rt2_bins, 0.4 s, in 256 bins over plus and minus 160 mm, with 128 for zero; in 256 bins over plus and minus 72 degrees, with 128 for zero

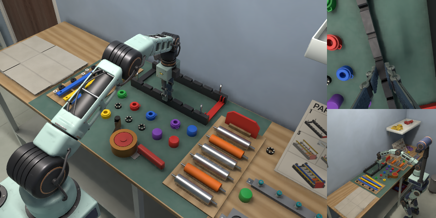R 694 95 56, 0 0 -100, 100 0 0, 20. Base. Camera -99 -469 924, 57 42 -70, 61 -79 2

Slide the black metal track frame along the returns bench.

0 125 127 128 128 128 128 255 128 128 128
